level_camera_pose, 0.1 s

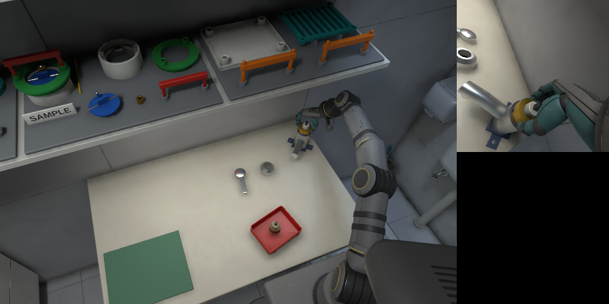R 301 944 791, 0 100 0, -80 0 60, 39, tips 12 11 104, 17 63 105, 3 63 105. Base. Camera 1053, 1 81 58, 100 -1 0
R575736448500600500420500560039t500500500i500500500m500500500 B500500500

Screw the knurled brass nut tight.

R575736447500600499460501592025t504530492i499479494m501488496
